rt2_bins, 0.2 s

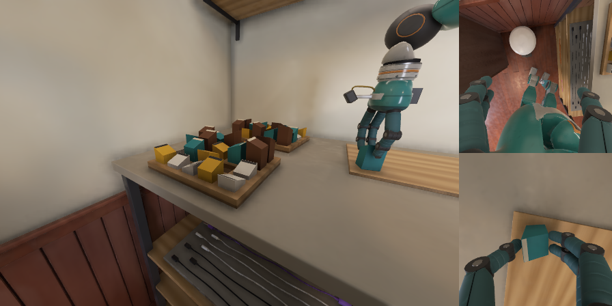R 350 -507 862, 0 0 -100, 70 -72 0, 40, tips 0 -29 145, 12 28 146, -12 29 146. L 299 165 1066, 1 0 -100, 32 -95 0, 126, tips 0 75 145, 12 -74 147, -12 -74 147. Base. Head -26 20. Camera 183 -41 976, 85 -41 -34, -44 -90 0

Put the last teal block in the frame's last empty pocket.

0 128 128 128 128 128 128 193 128 130 128 128 126 128 128 125 128 128 128 128 128 128 128 0 128 128 128 128 128 128 128 128 128 128 128 128 128 128
